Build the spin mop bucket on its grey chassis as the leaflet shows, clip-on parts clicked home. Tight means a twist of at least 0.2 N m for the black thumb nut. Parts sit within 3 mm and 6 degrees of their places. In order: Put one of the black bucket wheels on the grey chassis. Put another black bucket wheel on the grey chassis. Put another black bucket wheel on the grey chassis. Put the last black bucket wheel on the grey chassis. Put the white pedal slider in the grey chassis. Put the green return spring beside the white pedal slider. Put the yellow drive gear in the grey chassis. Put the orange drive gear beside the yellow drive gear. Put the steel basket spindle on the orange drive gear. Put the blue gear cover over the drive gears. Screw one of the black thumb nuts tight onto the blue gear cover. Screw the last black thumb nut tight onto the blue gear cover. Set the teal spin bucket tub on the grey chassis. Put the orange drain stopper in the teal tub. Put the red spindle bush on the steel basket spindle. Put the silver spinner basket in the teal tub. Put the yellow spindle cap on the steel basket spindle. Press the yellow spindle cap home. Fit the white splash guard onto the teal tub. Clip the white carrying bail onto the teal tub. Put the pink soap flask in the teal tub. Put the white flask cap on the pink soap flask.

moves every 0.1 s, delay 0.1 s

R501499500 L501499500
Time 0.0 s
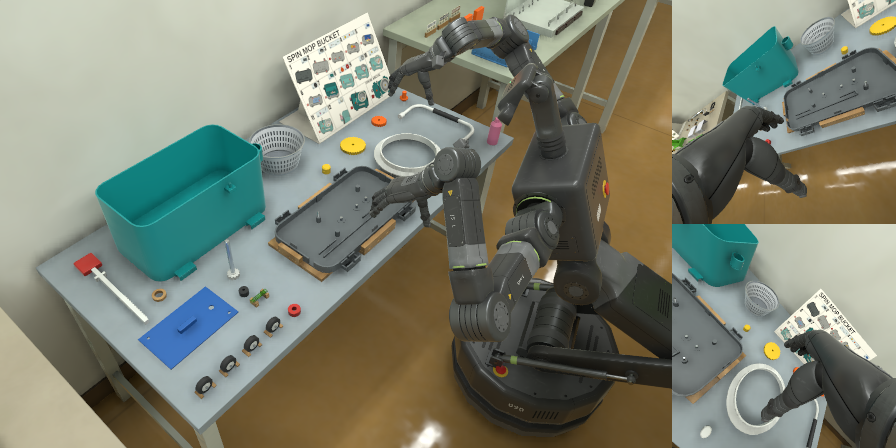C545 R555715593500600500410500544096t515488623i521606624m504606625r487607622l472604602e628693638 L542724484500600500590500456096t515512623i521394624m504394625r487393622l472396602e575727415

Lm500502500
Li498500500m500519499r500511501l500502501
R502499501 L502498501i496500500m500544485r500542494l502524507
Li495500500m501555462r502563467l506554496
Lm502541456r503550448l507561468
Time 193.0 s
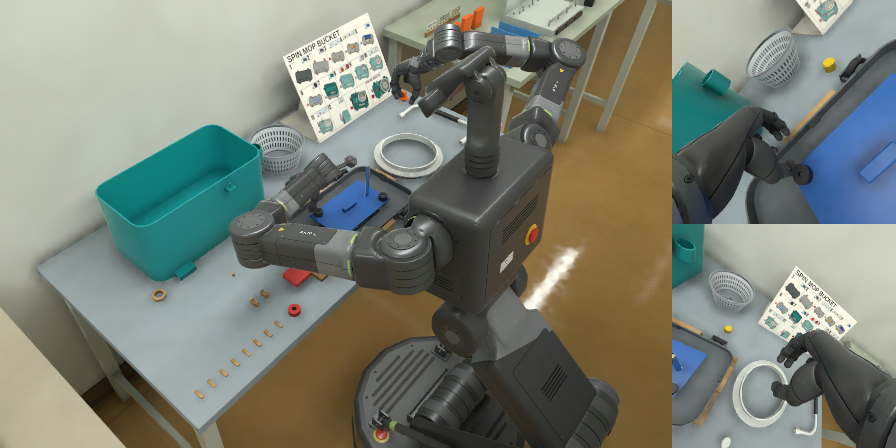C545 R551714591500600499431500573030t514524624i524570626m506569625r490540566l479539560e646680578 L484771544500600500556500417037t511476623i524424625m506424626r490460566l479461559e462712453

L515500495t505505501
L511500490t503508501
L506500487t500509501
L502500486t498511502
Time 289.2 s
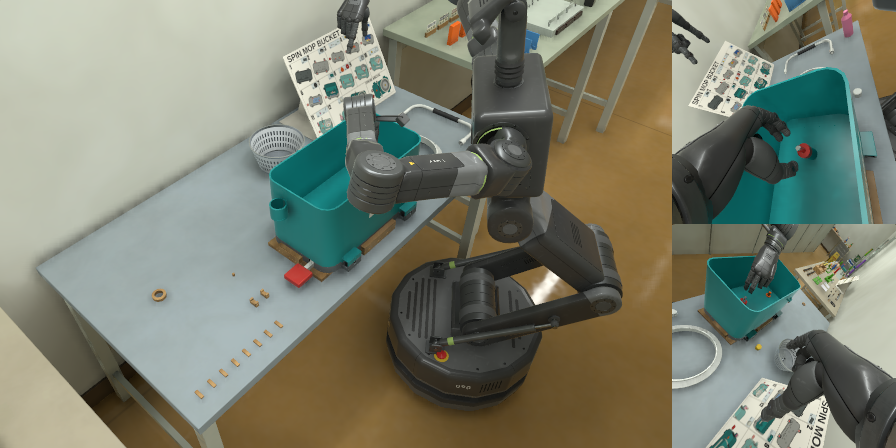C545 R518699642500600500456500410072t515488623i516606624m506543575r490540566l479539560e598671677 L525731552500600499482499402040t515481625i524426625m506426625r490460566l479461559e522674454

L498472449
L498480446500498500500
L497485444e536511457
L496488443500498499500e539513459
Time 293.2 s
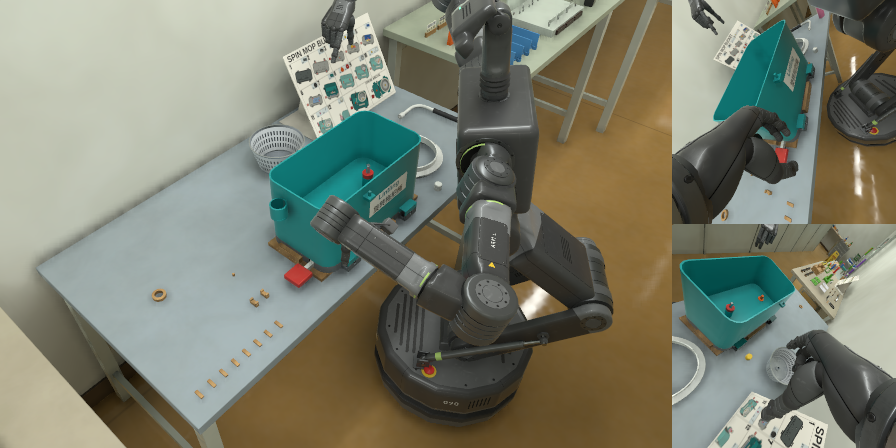C545 R507699628500600500456500410072t515488623i516606624m506543575r490540566l479539560e588671663 L509729461500600500490500400040t515481625i524426625m506426625r490460566l479461559e566693395

hold
R491508496500502500500t500506502i499498501
R482518492500504500500t500512502i499493502
R473528488500506499500t500515501i500489502
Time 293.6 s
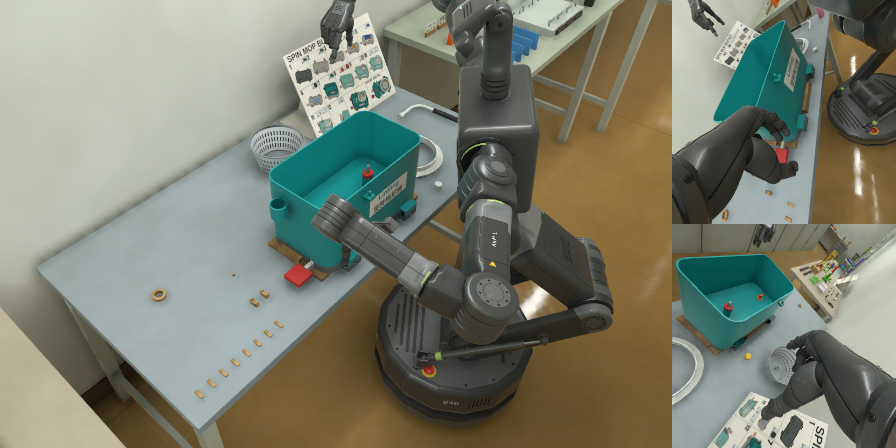C545 R505701628500600500454500411068t515491624i515604624m506543575r490540566l479539560e587671663 L510729461500600499490500400040t515481625i524426625m506426625r490460566l479461559e566693395

R468532486500508500500t500511498i500487500
R465535485500510500500t500508494i500489495
R465534485500510501500t500508489i500490490
R465534485500510501500t501510484i501489483
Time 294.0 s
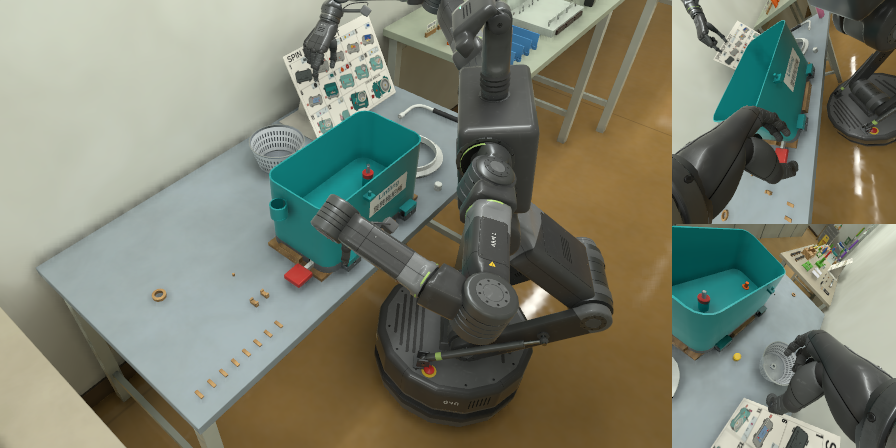C545 R492714622501600500444501417044t515507621i515588623m506543575r490540566l479539560e579671661 L510729461500600499490499400040t515481625i524426625m506426625r490460566l479461559e566693395

R465534485500510501500t501510487i501489487
R465535485500511501500t500503497i500499499e470498487
R465534485500511501500t500505498i500498500m500500498r500500499l500500499e470500486
R465535485500511501500t500502499i500498498m500500499r499500500l500499500
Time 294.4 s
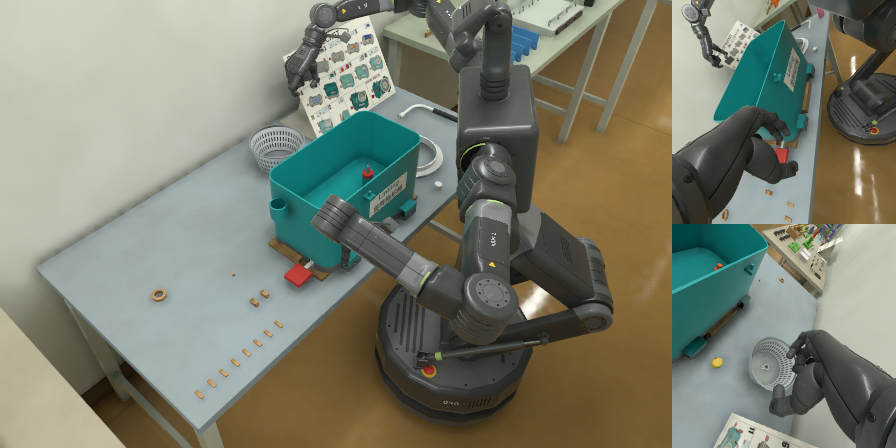C545 R478728615501600500433501426030t516516609i516578612m506543575r490540566l479539560e567671657 L509729461500600499490499400040t515481625i524426625m506426625r490460566l479461559e566693395

R466535485500511501500i501498496
R468536486500510501500t500502499i500499498m500500501r500500501
R470537487500510501500t500501499i501497499
R475538490500509501500t500505498i501492498m500500498r500501498l500501498
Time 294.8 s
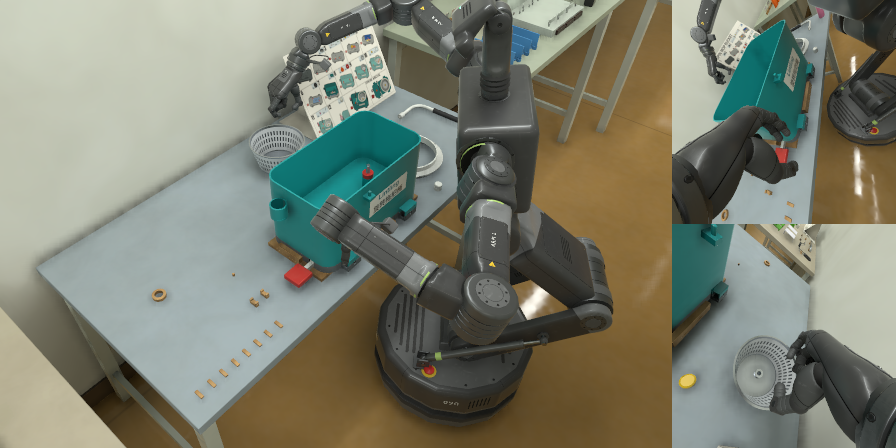C545 R464743609501600500423501436025t516519607i516575608m506543574r490540566l479539560e554673650 L509729461500600499490500400040t515481625i524426625m506426625r490460566l479461559e566693395

R481537492500508501500t500500499i500498500m501500500r500501500l500501500
R489532496500505501500t500505499i500496499m500500498r500500498l500501499
R495525498500503501500t500499501i499503501m500500501r500500501l500500501
R499513501
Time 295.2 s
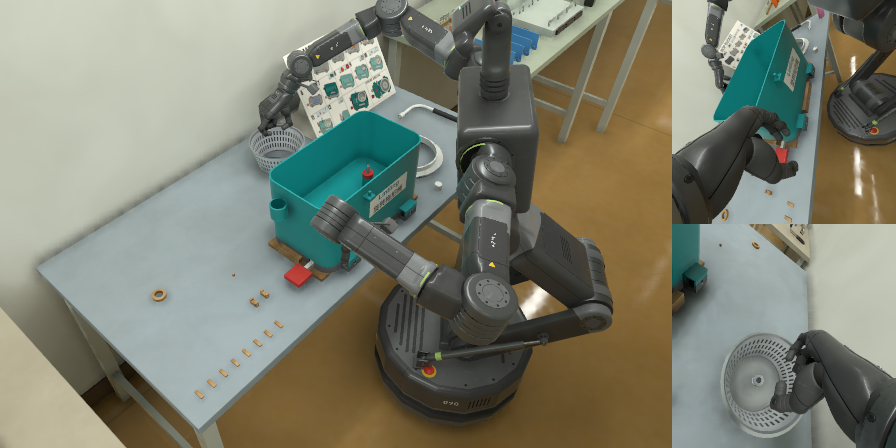C545 R457757606501600500418500443019t516523605i517570607m506544573r490540565l478540559e544679644 L509729461500600500490500400040t515481625i524426625m506426625r490460566l479461559e566693395

R501505501t500497501
Ri500501500
hold
hold
R501505500
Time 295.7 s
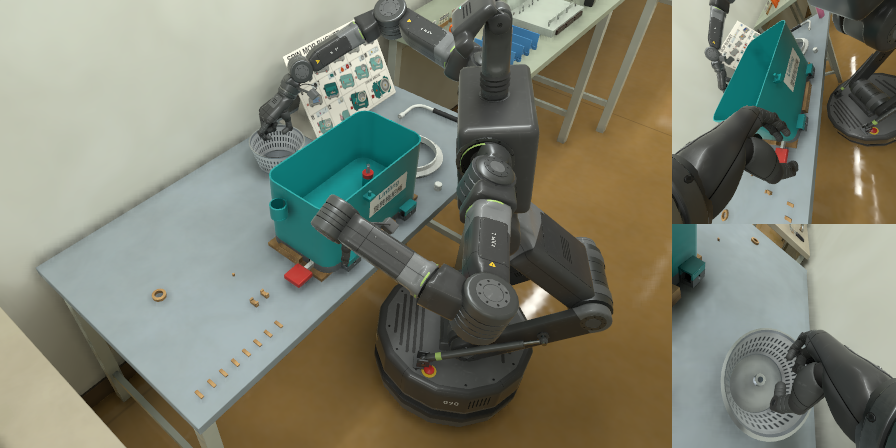C545 R457760606500600500417500444023t516520607i517573607m506543574r490541566l478539560e544681643 L509729461500600500490500400040t515481625i524426625m506426625r490460566l479461559e566693395

R501512500
R501519500
R501520500
R501519500
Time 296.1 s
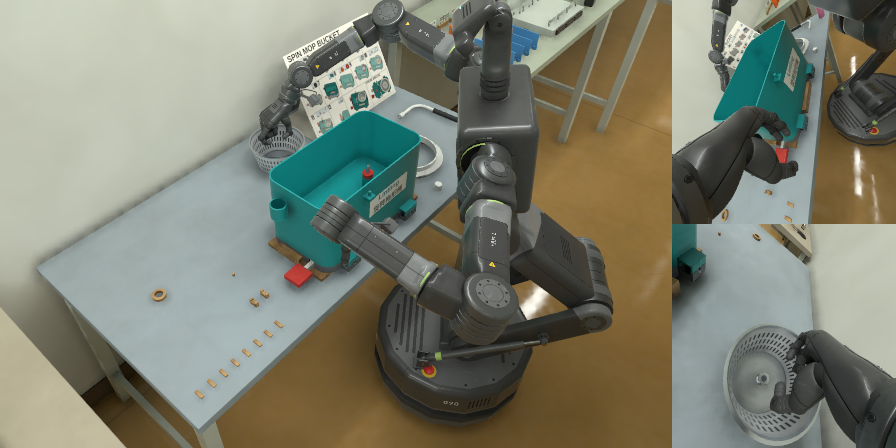C545 R457766606500600500417500444023t516520607i517573607m506543574r490541566l478539560e543684643 L509729461500600500490500400040t515481625i524426625m506426625r490460566l479461559e566693395

R501515500
R501515500
R501517500
R501520501
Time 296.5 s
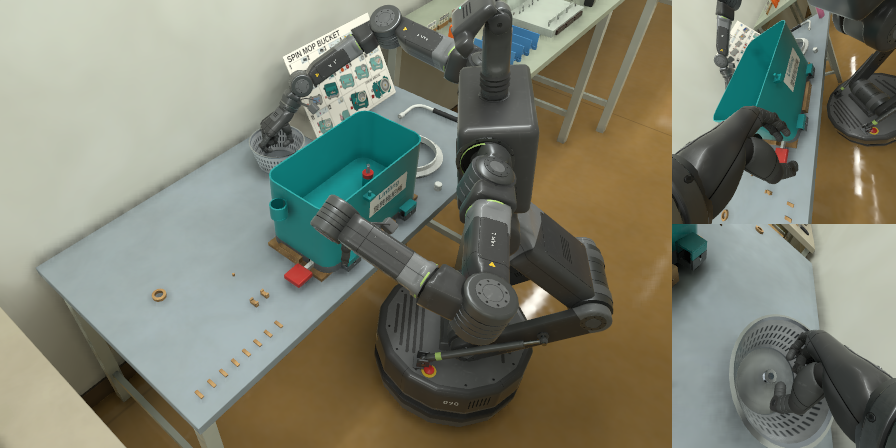C545 R457773606500600500417500444023t516520607i517573607m506543574r490541566l478539560e541688642 L509729461500600500490500400040t515481625i524426625m506426625r490460566l479461559e566693395

R501520501
R501520501
R501519500
R501514500
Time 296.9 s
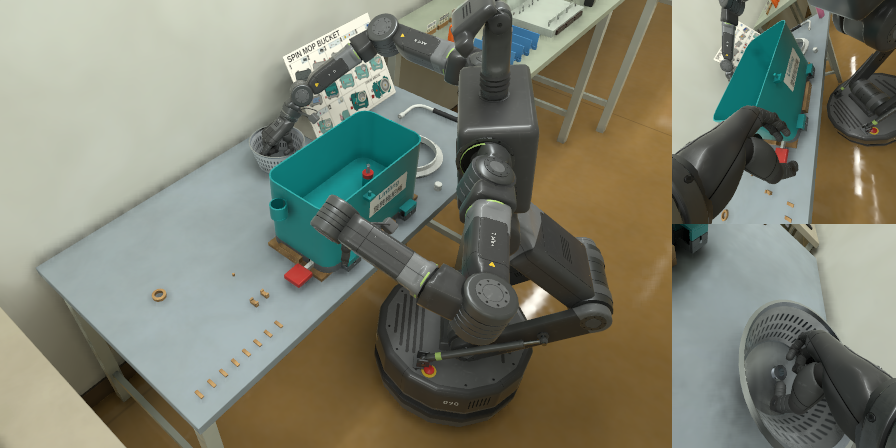C545 R457782606500600500417500444023t516520607i517573607m506543574r490541566l478539560e540694641 L509729461500600500490500400040t515481625i524426625m506426625r490460566l479461559e566693395

R500508500
hold
R501500501
hold
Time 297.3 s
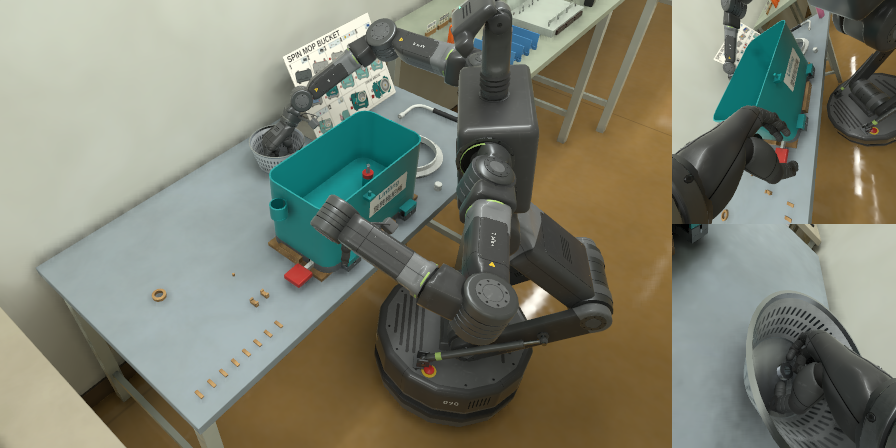C545 R457785606500600500417500444023t516520607i517573607m506543574r490541566l478539560e539697640 L509729461500600500490500400040t515481625i524426625m506426625r490460566l479461559e566693395

hold
R501499500
Rt501505500i501495500
hold
Ri501495500
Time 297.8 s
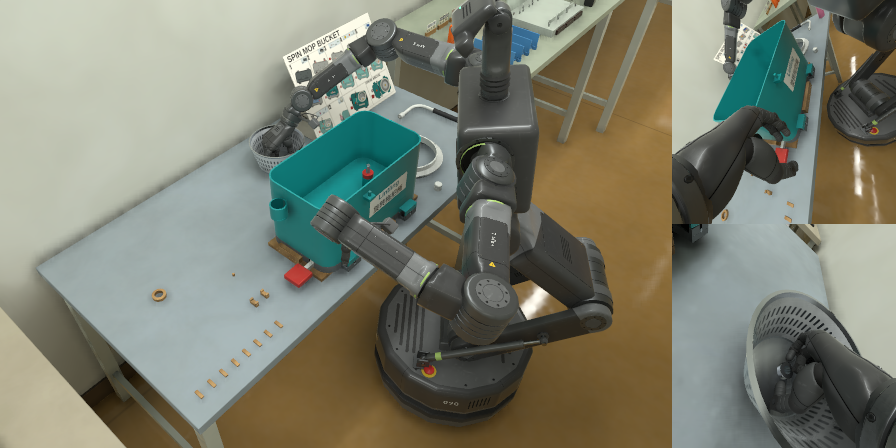C545 R457785606500600500417500444019t517523607i517571607m506543574r490541566l478539560e540697640 L509729461500600500490500400040t515481625i524426625m506426625r490460566l479461559e566693395

Ri500495500
Rt500502499i500495500
Ri500495500
R501499501500501500500t500503500i500501500
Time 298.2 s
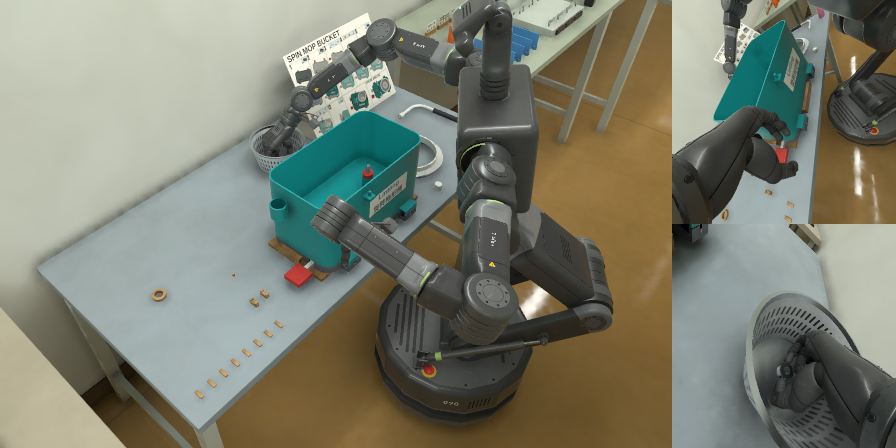C545 R457785606500600500417500444013t517526606i517565608m506543574r490541566l478539560e540697640 L509729461500600500490500400040t515481625i524426625m506426625r490460566l479461559e566693395

Rt500500501i500499500
Rt500503499i501495498m500500499r500500499l501500499
Rt501507497i502490496m500500497r500500497l501500497
Rt501511495i502488494
R501497500m500500497r500500497l501500497
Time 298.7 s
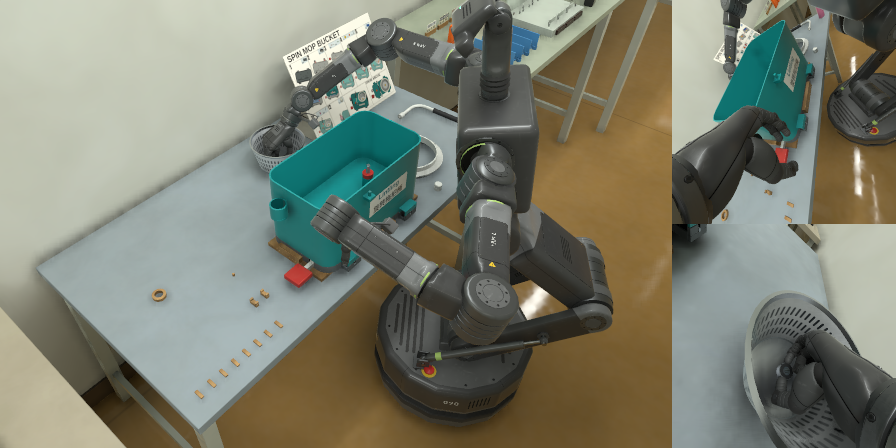C545 R457785606500600500417500444011t517527606i518564608m506543573r490541565l479539558e540697640 L509729461500600500490500400040t515481625i524426625m506426625r490460566l479461559e566693395

R501486500500499500500t501512495i502488494m500500497r500500497l501500498
R501472501500498500500m500500497l500500498
R500456501500495500500m500500497r500500497l500500498
R501446500500492500500
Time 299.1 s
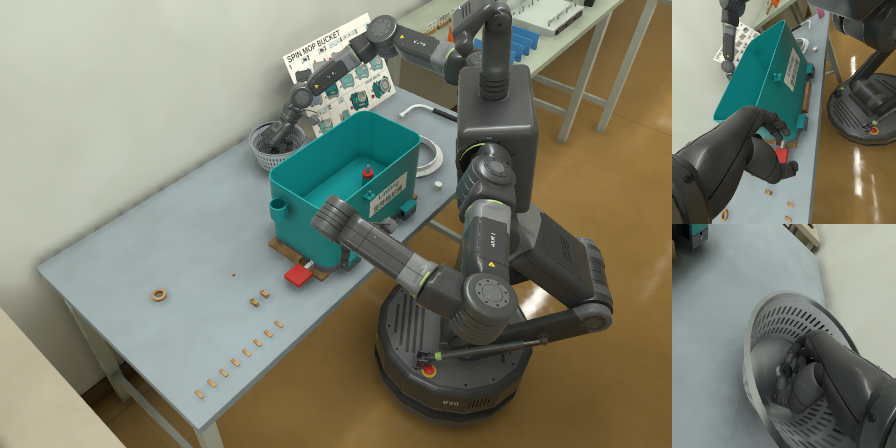C545 R457781606500600500418500443010t518528606i518564608m506544569r490540561l479539555e540693641 L509729461500600500490500400040t515481625i524426625m506426625r490460566l479461559e566693395

R501440499500490500500m500500497r500501497l500501498
R502439499500489500500
R506441496500488500500m500500497r500501498l500501498
R511444492500488500500
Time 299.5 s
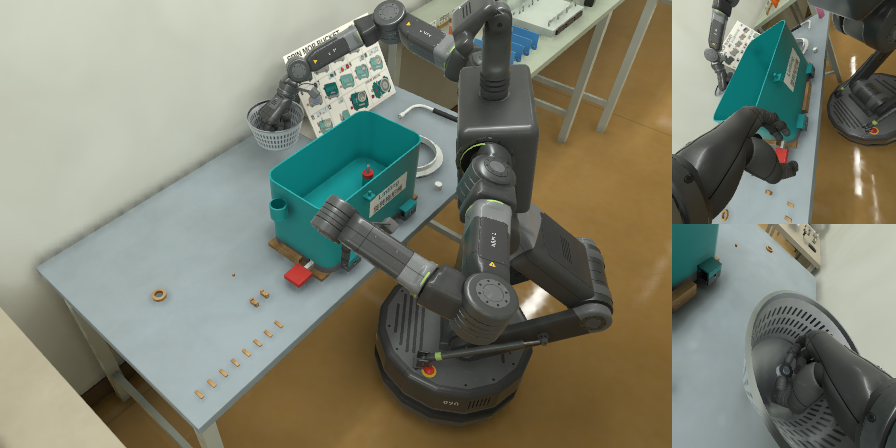C545 R457758606500600500425500433010t518528607i518564608m506544565r490541558l479540553e544684644 L509729461500600500490500400040t515481625i524426625m506426625r490460566l479461559e566693395

R519447487500488500500
R525450483500487499500i503487493m500501499r499501499l500501499
R531456478500487499500
R535461474500487500500
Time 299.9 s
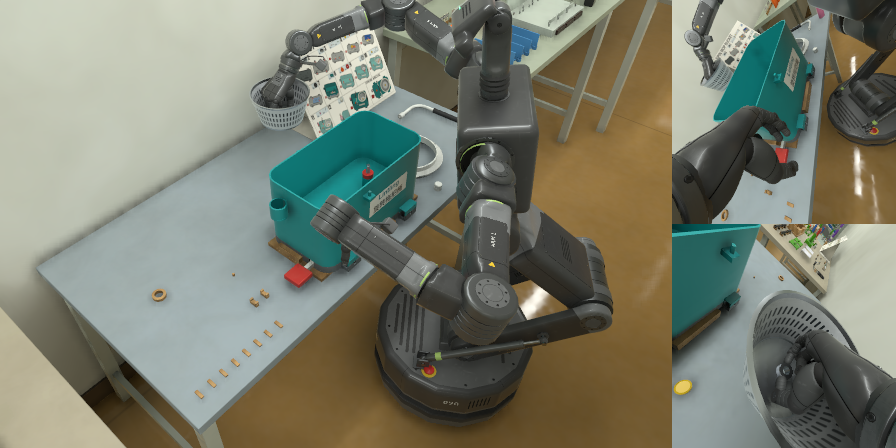C545 R464737601500600501438501421010t518528607i518564608m506544563r490541557l478541551e549675646 L509729461500600500490500400040t515481625i524426625m506426625r490460566l479461559e566693395

R540468472500487500500
R542472470499486499500
R543476469499486499500
R544478468500487499500
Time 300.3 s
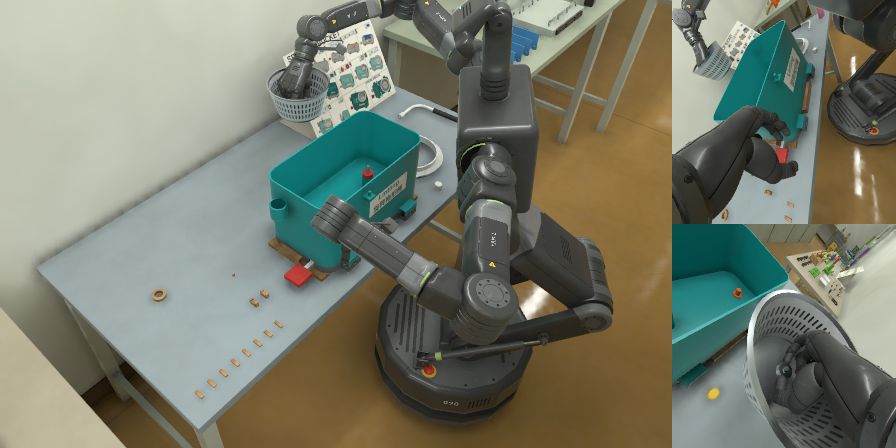C545 R479724590500600501454501411011t518529606i519564608m506545563r490542556l478542551e555668649 L510729461500600500490500400040t515481625i524426625m506426625r490460566l479461559e566693395

R545481467500487500500e512487502
R545482467499487500500e510487500
R546485467499487499500
R546487467500487499500
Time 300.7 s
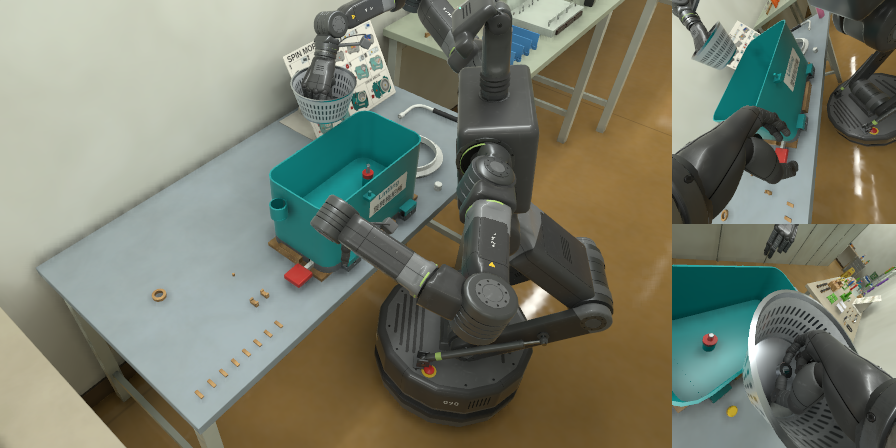C545 R497716577499600501471501404011t518529606i519564608m506545563r490542556l478542551e560663650 L509729461500600500490500400040t515481625i524426625m506426625r490460566l479461559e566693395

R547495467500487499500
R545505468500488500500
R539521472499489500500
R532534478499489500500
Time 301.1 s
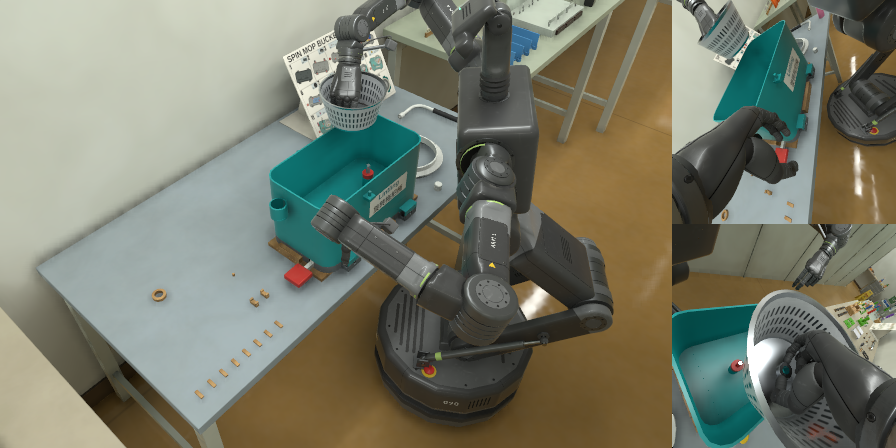C545 R516714564500600501489501401011t518529606i519564608m506545563r490542556l478542551e561660649 L510729461500600500490500400040t515481625i524426625m506426625r490460566l479461559e566693395

R521544487499490499500
R511545494500491499500
R504539498500493499500
R502529500499496500500
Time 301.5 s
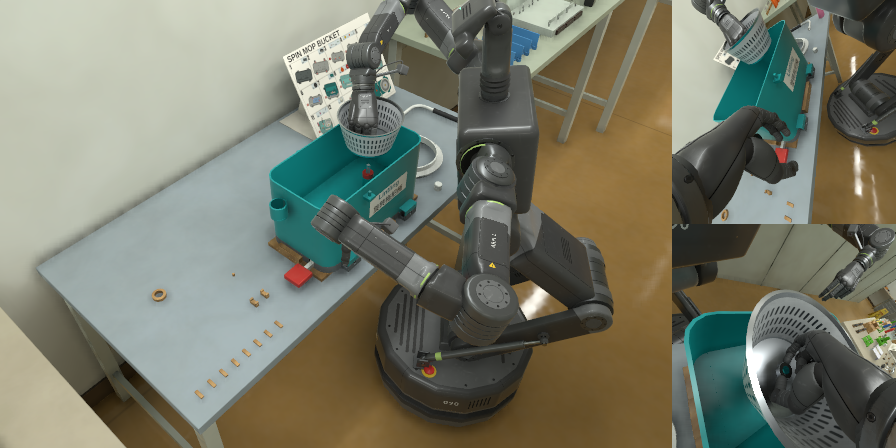C545 R525730557500600501503501400011t518529606i519564608m506545563r490542556l478542551e556665648 L510729461500600500490500400040t515481625i524426625m506426625r490460566l479461559e566693395

R501515501
hold
hold
hold
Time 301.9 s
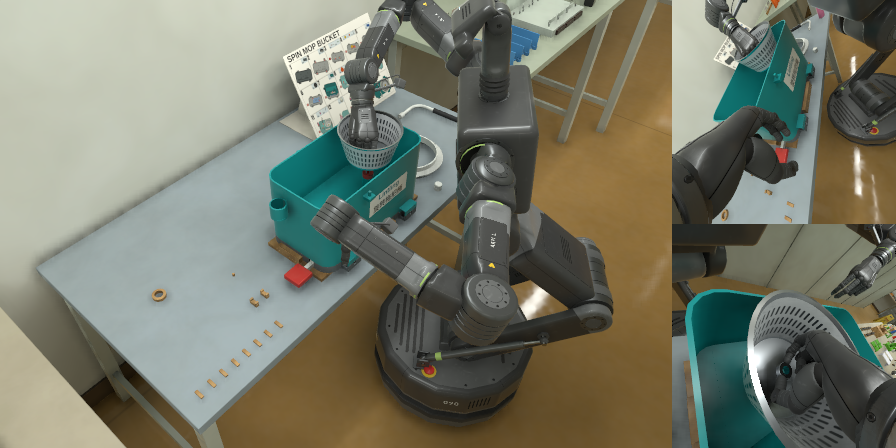C545 R525739557500600500507500400011t518529606i519564608m506545563r490542556l478542551e553669648 L509729461500600500490500400040t515481625i524426625m506426625r490460566l479461559e566693395

R500507501
R500515501499500500500
R501517502498500500500
R501512502
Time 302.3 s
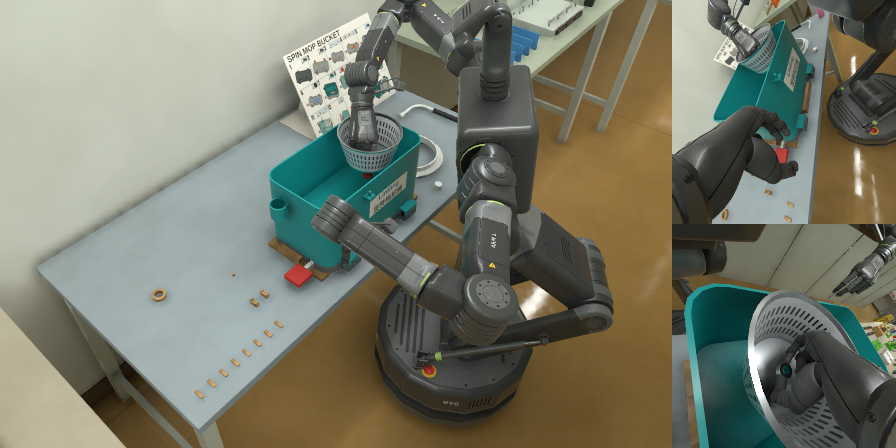C545 R525742557500600500507500400011t518529606i519564608m506545563r490542556l478542551e552670648 L510729461500600500490500400040t515481625i524426625m506426625r490460566l479461559e566693395

R501509501
R501508501
R501507501
R501505501
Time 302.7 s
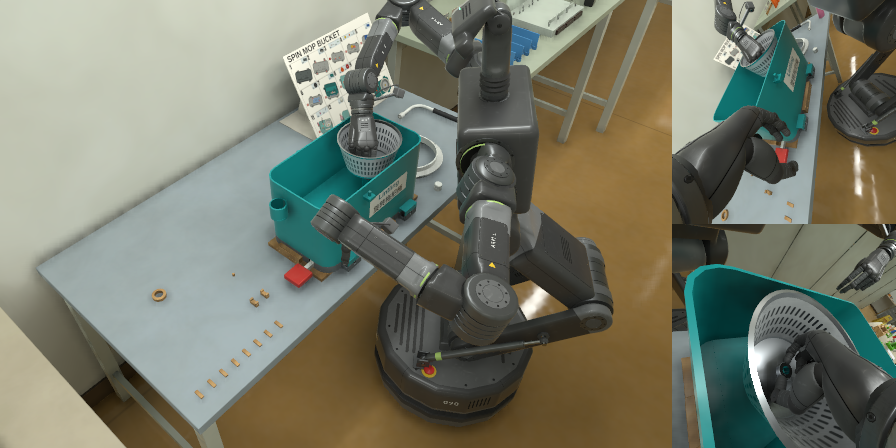C545 R525747557500600499507499400011t518529606i519564608m506545563r490542556l478542551e551673648 L510729461500600500490500400040t515481625i524426625m506426625r490460566l479461559e566693395

hold
R501500501
hold
hold
R501506500
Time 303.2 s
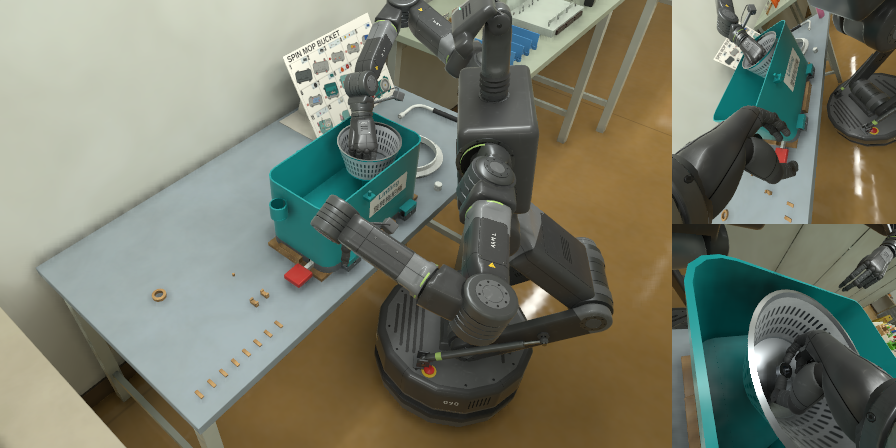C545 R525748557500600499507499400011t518529606i519564608m506545563r490542556l478542551e551674648 L509729461500600500490500400040t515481625i524426625m506426625r490460566l479461559e566693395

R501512500
R501512501
R500507501
hold
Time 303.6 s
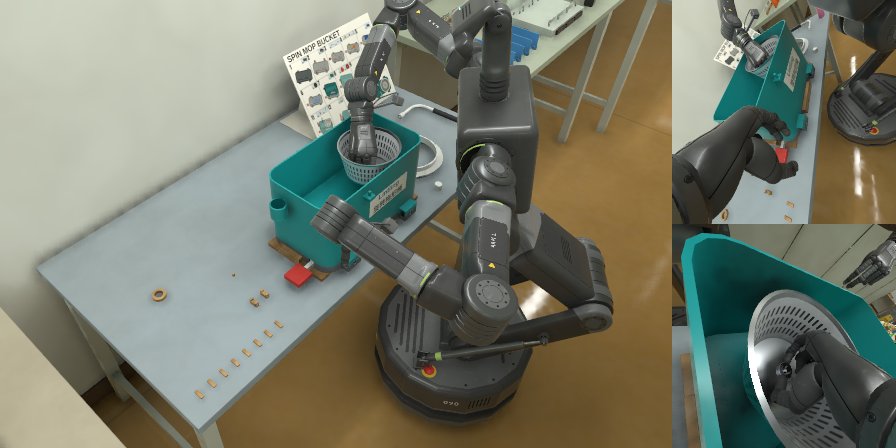C545 R525753557500600499507499400011t518529606i519564608m506545563r490542556l478542551e550676647 L509729461500600500490500400040t515481625i524426625m506426625r490460566l479461559e566693395

hold
hold
R501499501t501508497i501490495r500501500
Rt500503499i500496499
Rt500499500i500501500r500499500
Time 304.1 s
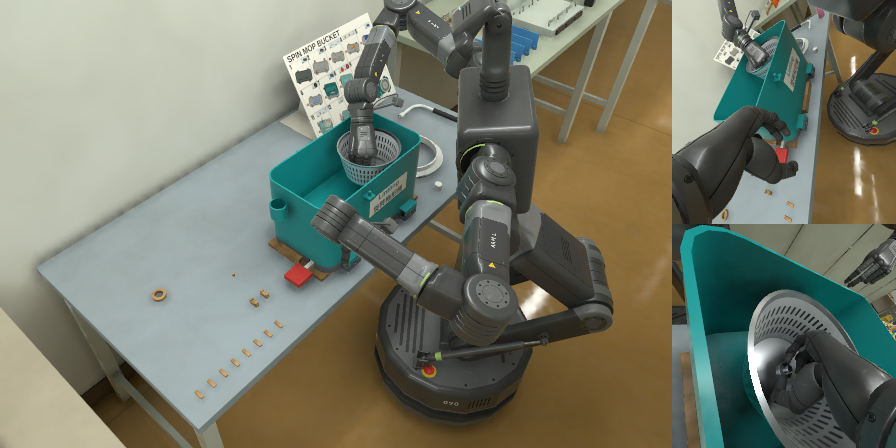C545 R525753557500600499507499400011t518529607i519564608m506545563r490542556l478542551e549676647 L509729461500600500490500400040t515481625i524426625m506426625r490460566l479461559e566693395

Rt499498500r500499500
Rt499498500i500502500
Rt500497500i500502500
Rt499495499i499506499m500500502r500500501l500499501
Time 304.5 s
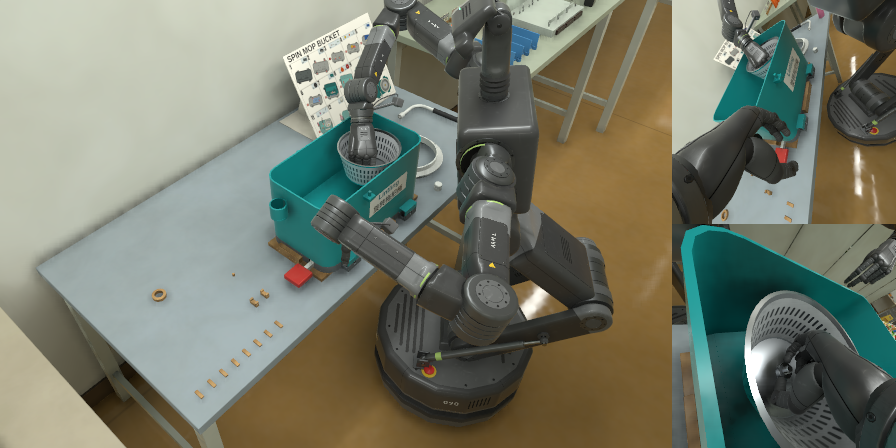C545 R525753557500600499507499400014t518526607i519566609m506545563r490542556l478542551e549676647 L509729461500600500490500400040t515481625i524426625m506426625r490460566l479461559e566693395

Rt500497499i499505499m500499506r500498503
Rt499498500r500499506l501498505
R501488500i499501499m500500506l501499504e502492499
R501468500i499500500m500500506r500500503l501498504e508485503
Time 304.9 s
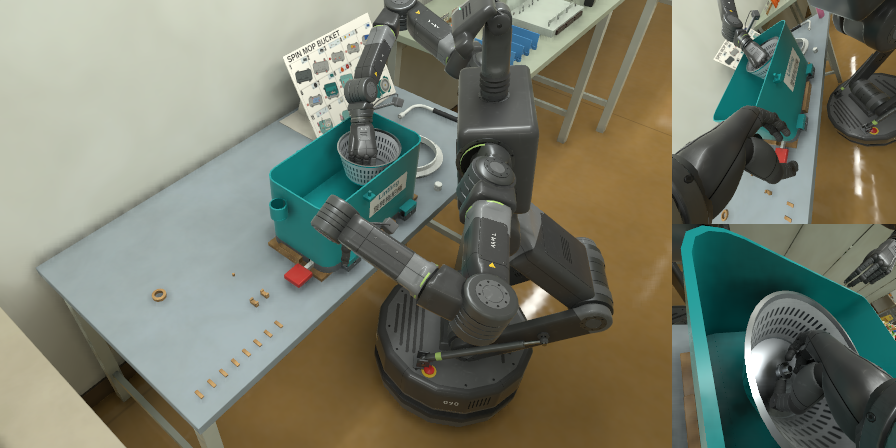C545 R525753557500600499507499400020t517523606i518571608m506543568r490540561l478540554e550676647 L509729461500600500490500400040t515481625i524426625m506426625r490460566l479461559e566693395

R500457500r500500502l500499504e512481503
R501461501m500500503r500500502e511483502
R501476501r500500502e506491501
R500488501r500500502l501501501
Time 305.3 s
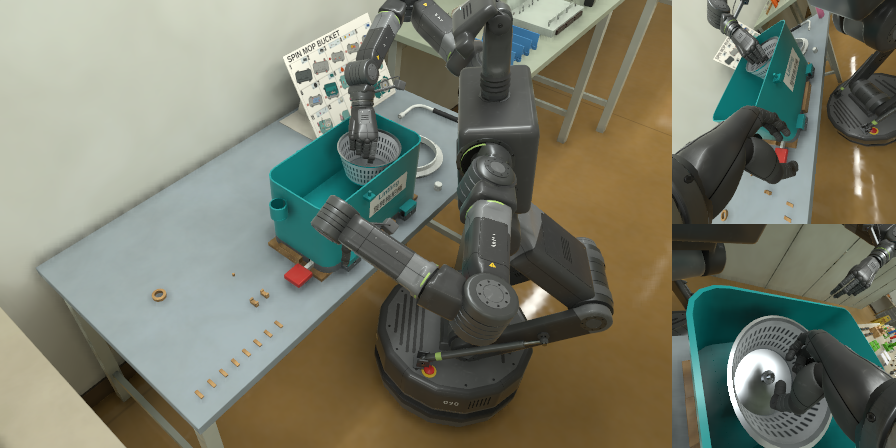C545 R525738557500600499507499400020t517522607i517571608m506544574r490540564l478538559e553670648 L510729461500600500490500400040t515481625i524426625m506426625r490460566l479461559e566693395

Rr500500502
R501500501
hold
hold
Rt501499504i500503506m500500505
